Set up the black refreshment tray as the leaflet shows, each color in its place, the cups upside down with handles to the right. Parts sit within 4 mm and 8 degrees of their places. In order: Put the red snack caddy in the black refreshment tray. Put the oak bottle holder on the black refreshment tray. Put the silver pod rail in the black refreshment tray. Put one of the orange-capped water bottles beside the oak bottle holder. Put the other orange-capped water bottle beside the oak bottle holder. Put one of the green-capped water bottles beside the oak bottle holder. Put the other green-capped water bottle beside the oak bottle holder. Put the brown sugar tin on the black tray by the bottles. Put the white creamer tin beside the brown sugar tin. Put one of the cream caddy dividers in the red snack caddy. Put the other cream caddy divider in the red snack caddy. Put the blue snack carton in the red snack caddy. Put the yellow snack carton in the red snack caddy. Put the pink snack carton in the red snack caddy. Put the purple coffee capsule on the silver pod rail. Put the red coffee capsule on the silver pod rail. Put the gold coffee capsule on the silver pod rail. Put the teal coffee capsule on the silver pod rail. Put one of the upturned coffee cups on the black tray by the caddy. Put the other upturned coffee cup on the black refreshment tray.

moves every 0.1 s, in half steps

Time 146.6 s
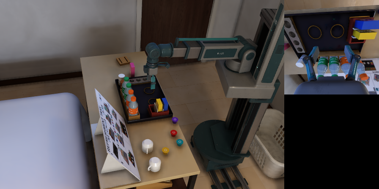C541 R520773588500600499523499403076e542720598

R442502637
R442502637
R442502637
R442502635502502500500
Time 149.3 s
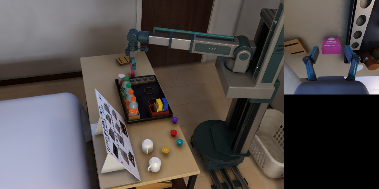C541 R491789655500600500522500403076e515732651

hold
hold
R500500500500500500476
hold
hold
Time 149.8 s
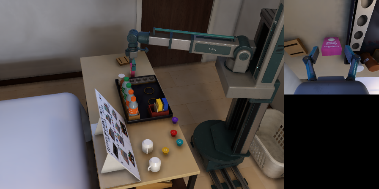C541 R491789655500600500522500403076e515733651

hold
hold
hold
hold
hold
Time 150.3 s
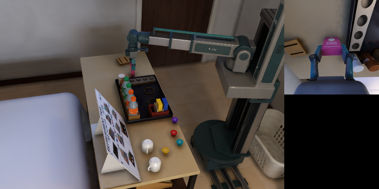C541 R491789655500600500522500403054e515733651

R501482496
R504460488
R512436461
R522424432
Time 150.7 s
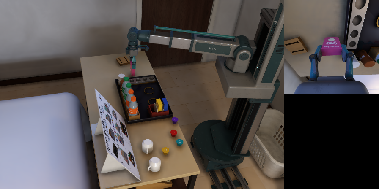C541 R491783652500600500522500403054e516729650

R532424402
R539432382
R543442371
R545452367
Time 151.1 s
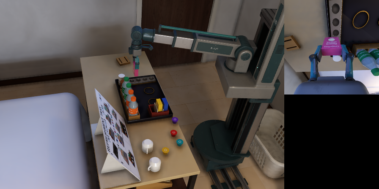C541 R497773634500600500522500403054e521720636

R546458363
R546462363
R546464361
R546464361
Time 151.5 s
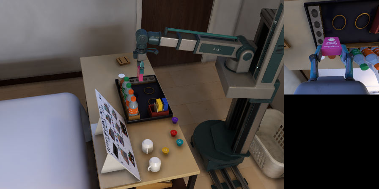C541 R505767613500600501522501403054e528715618

R546466361498498500500
R546468361
R546474361
R546478359
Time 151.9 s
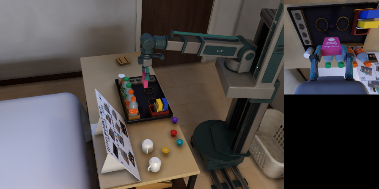C541 R511762594500600500523500403054e535710600

R546486359
R546494359
R546510361
R545528369
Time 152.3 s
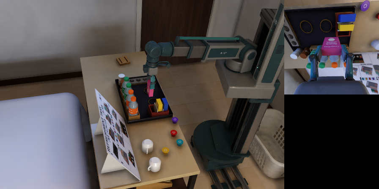C541 R519761570500600500523500403054e541709582

R535548396
R525560425
R514554458
R507540479
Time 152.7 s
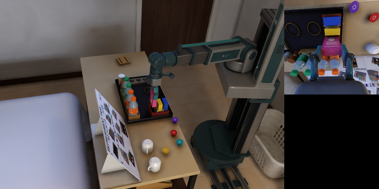C541 R523770558500600500523500403054e545716570

R503524492
hold
R500504500
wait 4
R500502500
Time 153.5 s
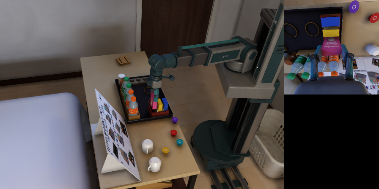C541 R523772557500600500523500403054e545718570

R502506500500498500500
R502512500
R502518500
R500528500
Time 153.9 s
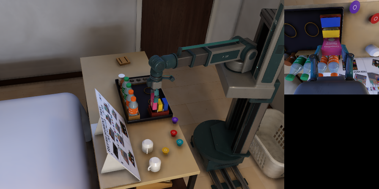C541 R524774557500600500524500403054e545720570

R500536500
R500544500
R500546500
R500548500
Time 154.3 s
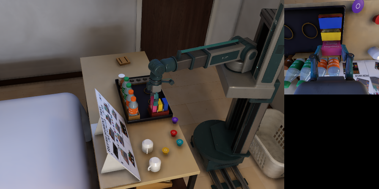C541 R524780557500600500524500403054e545725570

R500546502
R500536500
R500526500
hold
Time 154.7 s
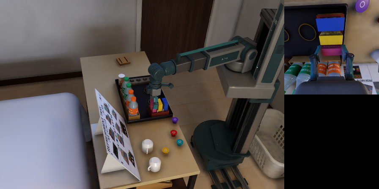C541 R524786558500600500524500403054e545730570

hold
hold
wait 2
R500502500500500500514
hold
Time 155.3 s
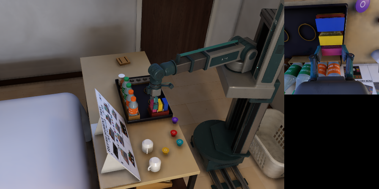C541 R524786557500600500524500403058e545731570

hold
hold
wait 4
R500478500
R502456500500502500486
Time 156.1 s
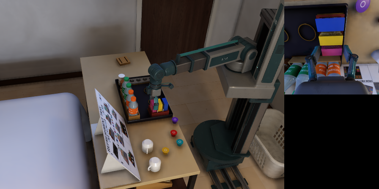C541 R524786557500600500524500403068e545730570

R513432494500510500500
R526422488500518500500
R544436478500530500500
R557456472500540500500
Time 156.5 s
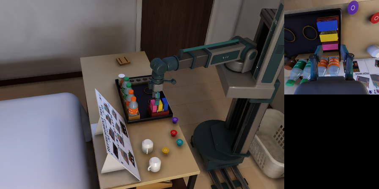C541 R527775556500600500516500401054e548721569

R565480467500548498500
R568498465500550498500
R570508465500550498500
R570516463500550500500
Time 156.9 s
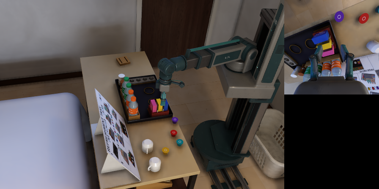C541 R535773552500600500494500400054e557720565

R570524463500550500500
R570536463500550500500
R568556465500550500500
R563574469500546500500
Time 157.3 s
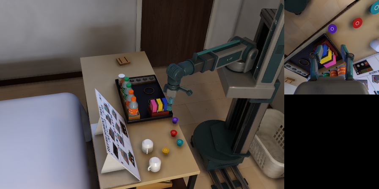C541 R546777546500600500468500405054e567724560

R552588475500538500500
R537590483500526500500
R521576491
R511556495498508500500
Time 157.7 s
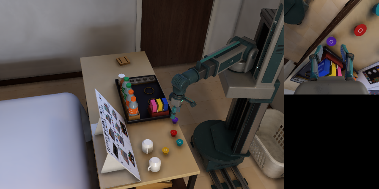C541 R554792542500600501449500414054e573735558

hold
R502516498
hold
hold
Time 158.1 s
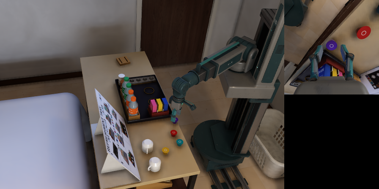C541 R555796542500600500448500415054e574738558

hold
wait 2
R500506500
R500514500
R500522500
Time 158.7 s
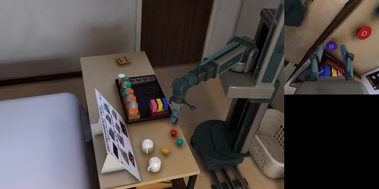C541 R555796542500600500448500415054e574739558

R500524500
R500520502
R500516502
hold
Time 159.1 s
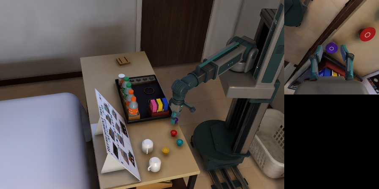C541 R555800542500600500448500415054e574742558

hold
hold
R500500500502498500479
hold
